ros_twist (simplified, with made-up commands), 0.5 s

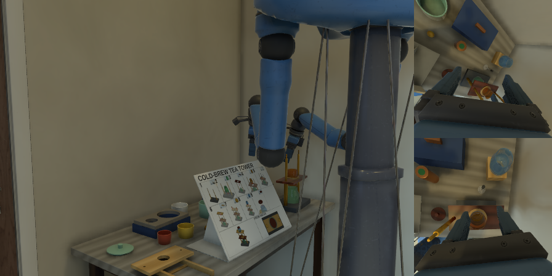R 579 -84 234, 31 14 -94, 78 -60 17, 61. L 508 123 306, 47 -11 -87, 77 -43 47, 94. Base. Camera -1050 735 531, 96 -24 -11, -25 -97 0

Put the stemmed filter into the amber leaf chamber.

right_twist: {linear: {x: 0.125, y: 0.067, z: -0.120}, angular: {x: 0.16, y: 0.20, z: -0.37}}
right_gripper: {position: 0.051}
left_twist: {linear: {x: -0.001, y: 0.001, z: -0.001}, angular: {x: 0.00, y: 0.00, z: 0.00}}
left_gripper: {position: 0.094}
cmd_vel: {linear: {x: 0.000, y: 0.000}, angular: {z: 0.000}}
